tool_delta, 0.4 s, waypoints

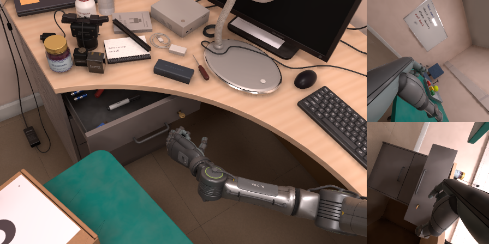R 92 979 657, 26 37 89, -97 5 25, 61, tips 18 2 148, 18 110 149, 7 52 89, -12 48 79, -25 46 71. L -211 756 -322, -70 -5 71, 71 6 70, 114, tips 18 13 147, 25 -124 148, 5 -124 149, -15 -125 145, -33 -123 122. Camera 1622, 6 80 59, 100 -8 0

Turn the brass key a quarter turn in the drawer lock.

R501501493500500500501t500500500i500500500m500500500r500500500l500500500 L500500500
